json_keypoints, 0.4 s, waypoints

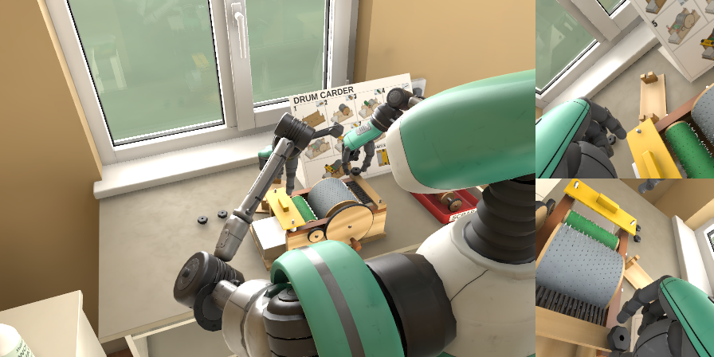R 604 -160 988, 1 -2 -100, 25 97 -1, 18, tips 11 24 125, 20 70 126, 7 45 69, -9 41 63, -22 40 56. L 542 73 1053, -1 3 -100, -100 -1 1, 35, tips 15 -12 124, 15 -81 125, 7 -43 74, -10 -41 66, -21 -39 60. Base. Camera -215 331 1655, 77 -22 -59, -31 -95 -5
{"right": {"points": [602.2, -158.1, 1108.0, 599.0, -178.4, 988.3, 608.6, -141.8, 987.8], "thumb": [10.9, 24.4, 125.4], "index": [19.7, 69.9, 126.0], "middle": [6.8, 44.6, 69.0], "ring": [-9.4, 40.8, 62.8], "little": [-21.5, 40.5, 56.2]}, "left": {"points": [543.4, 69.5, 1173.2, 514.8, 72.4, 1053.5, 569.6, 73.0, 1053.0], "thumb": [14.7, -12.1, 124.2], "index": [14.6, -80.7, 125.3], "middle": [6.7, -43.1, 74.3], "ring": [-9.9, -40.5, 66.2], "little": [-21.0, -38.7, 59.7]}, "base": [0.0, 0.0, 0.000]}

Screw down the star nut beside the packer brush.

{"right": {"points": [603.3, -159.7, 1108.0, 601.5, -170.3, 988.0, 606.6, -150.9, 987.9], "thumb": [2.5, 38.6, 125.4], "index": [28.1, 56.3, 124.8], "middle": [6.8, 44.6, 69.1], "ring": [-9.4, 40.8, 63.0], "little": [-20.8, 40.6, 55.3]}, "left": {"points": [542.5, 70.5, 1172.2, 514.6, 72.3, 1052.3, 569.7, 72.8, 1052.2], "thumb": [14.9, -12.5, 124.3], "index": [14.7, -80.2, 125.3], "middle": [6.7, -43.1, 74.4], "ring": [-10.0, -40.7, 65.5], "little": [-21.6, -39.3, 58.8]}, "base": [0.0, -0.1, 0.000]}
